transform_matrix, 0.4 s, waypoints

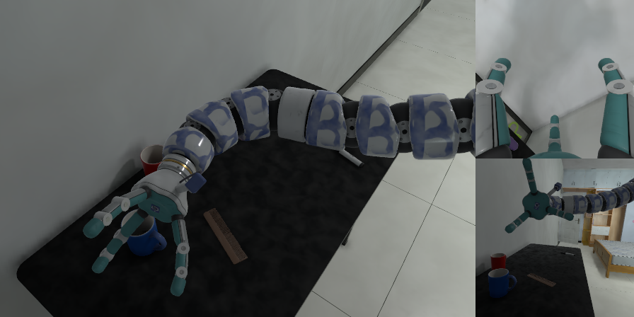R 331 533 369, -78 62 -7, 58 77 27, 142, tips 0 -82 147, 71 41 147, -71 41 147. Camera 49 469 833, 65 -23 -72, -32 -95 1
matrix: -0.220 0.584 -0.781 0.331 -0.171 0.765 0.621 0.533 0.960 0.271 -0.068 0.369; gripper: 0.142; thumb: 0.000 -0.082 0.147; index: 0.071 0.041 0.147; middle: -0.071 0.041 0.147

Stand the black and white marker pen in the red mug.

matrix: -0.222 0.584 -0.781 0.331 -0.171 0.765 0.620 0.533 0.960 0.272 -0.070 0.306
